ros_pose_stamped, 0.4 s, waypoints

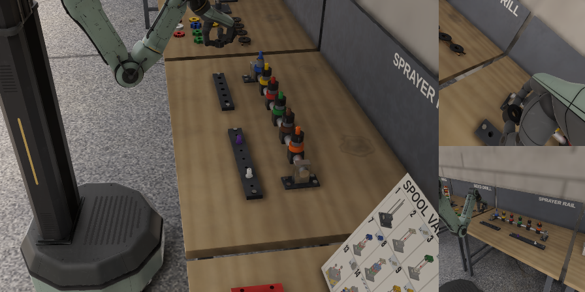R 544 182 940, -1 1 -100, 97 26 0, 17, tips 22 31 129, 23 80 131, 8 54 76, -13 52 67. Base. Camera 501 -1509 1685, 2 82 -58, 100 -3 -1
pose: {position: {x: 0.5443, y: 0.1822, z: 0.9396}, orientation: {x: -0.609, y: -0.793, z: -0.002, w: 0.005}}
gripper: {position: 0.0166}
thumb: {thumb_x: 0.0225, thumb_y: 0.0312, thumb_z: 0.1288}
index: {index_x: 0.0230, index_y: 0.0798, index_z: 0.1305}
middle: {middle_x: 0.0082, middle_y: 0.0540, middle_z: 0.0759}
ring: {ring_x: -0.0133, ring_y: 0.0517, ring_z: 0.0672}
base: {forward: 0.0000, left: 0.0000, turn_left: 0.000}

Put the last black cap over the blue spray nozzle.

pose: {position: {x: 0.6292, y: 0.1417, z: 0.9558}, orientation: {x: -0.612, y: -0.791, z: -0.004, w: 0.000}}
gripper: {position: 0.0014}
thumb: {thumb_x: 0.0227, thumb_y: 0.0366, thumb_z: 0.1270}
index: {index_x: 0.0243, index_y: 0.0721, index_z: 0.1279}
middle: {middle_x: 0.0083, middle_y: 0.0532, middle_z: 0.0764}
ring: {ring_x: -0.0133, ring_y: 0.0517, ring_z: 0.0671}
base: {forward: 0.0007, left: 0.0000, turn_left: 0.000}
